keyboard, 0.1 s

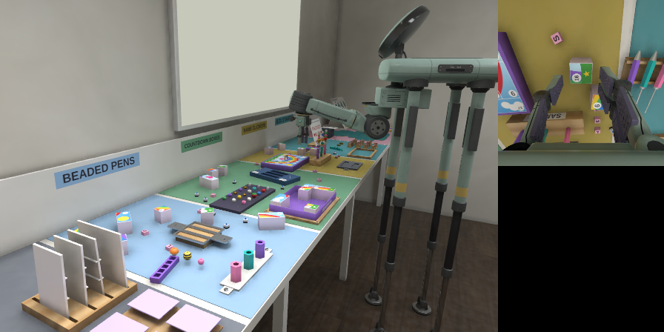R 319 374 1977, 0 100 0, 57 0 82, 54. Base. Camera 460, 0 26 97, 100 -1 0

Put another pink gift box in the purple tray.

> a1 f4
